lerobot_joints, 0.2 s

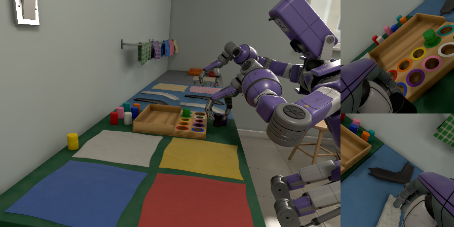R joints 125 61 -70 109 70 -80 41, 580 -240 142, 0 0 -100, 99 10 0, 50, tips 15 14 124, 21 79 126, 4 79 125, -12 80 122. L joints 100 57 -50 136 56 -98 64, 482 177 88, 0 0 -100, -100 0 0, 28, tips 16 -26 124, 21 -69 125, 4 -68 125, -12 -64 122. Torso joints 237. Base. Camera 420 1153 385, 25 -92 -29, -96 -27 6
{"right_j1.pos": 125.5, "right_j2.pos": 61.1, "right_j3.pos": -69.8, "right_j4.pos": 109.4, "right_j5.pos": 70.4, "right_j6.pos": -79.7, "right_j7.pos": 41.4, "right_grip.pos": 52, "right_thumb_x.pos": 15.0, "right_thumb_y.pos": 14.0, "right_thumb_z.pos": 124.0, "right_index_x.pos": 21.0, "right_index_y.pos": 78.8, "right_index_z.pos": 125.5, "right_middle_x.pos": 4.1, "right_middle_y.pos": 79.1, "right_middle_z.pos": 125.4, "right_ring_x.pos": -12.5, "right_ring_y.pos": 79.9, "right_ring_z.pos": 121.8, "left_j1.pos": 100.2, "left_j2.pos": 56.8, "left_j3.pos": -49.8, "left_j4.pos": 135.9, "left_j5.pos": 55.6, "left_j6.pos": -98.3, "left_j7.pos": 64.2, "left_grip.pos": 29, "left_thumb_x.pos": 15.5, "left_thumb_y.pos": -25.6, "left_thumb_z.pos": 123.8, "left_index_x.pos": 21.2, "left_index_y.pos": -69.3, "left_index_z.pos": 125.5, "left_middle_x.pos": 4.0, "left_middle_y.pos": -67.8, "left_middle_z.pos": 124.8, "left_ring_x.pos": -12.3, "left_ring_y.pos": -64.0, "left_ring_z.pos": 121.7, "t1.pos": 236.6, "forward.pos": 0.0, "left.pos": 0.0, "turn_left.pos": 0.0}

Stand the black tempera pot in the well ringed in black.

{"right_j1.pos": 125.5, "right_j2.pos": 61.1, "right_j3.pos": -69.8, "right_j4.pos": 109.4, "right_j5.pos": 70.4, "right_j6.pos": -79.6, "right_j7.pos": 41.4, "right_grip.pos": 51, "right_thumb_x.pos": 15.0, "right_thumb_y.pos": 14.1, "right_thumb_z.pos": 124.0, "right_index_x.pos": 20.9, "right_index_y.pos": 79.0, "right_index_z.pos": 125.5, "right_middle_x.pos": 4.1, "right_middle_y.pos": 79.2, "right_middle_z.pos": 125.4, "right_ring_x.pos": -12.4, "right_ring_y.pos": 79.5, "right_ring_z.pos": 121.8, "left_j1.pos": 103.9, "left_j2.pos": 49.3, "left_j3.pos": -51.3, "left_j4.pos": 132.0, "left_j5.pos": 55.0, "left_j6.pos": -101.6, "left_j7.pos": 63.6, "left_grip.pos": 13, "left_thumb_x.pos": 16.4, "left_thumb_y.pos": -35.8, "left_thumb_z.pos": 121.9, "left_index_x.pos": 20.2, "left_index_y.pos": -60.3, "left_index_z.pos": 123.5, "left_middle_x.pos": 4.2, "left_middle_y.pos": -66.1, "left_middle_z.pos": 123.7, "left_ring_x.pos": -12.3, "left_ring_y.pos": -64.4, "left_ring_z.pos": 121.7, "t1.pos": 236.5, "forward.pos": 0.0, "left.pos": 0.0, "turn_left.pos": 0.0}
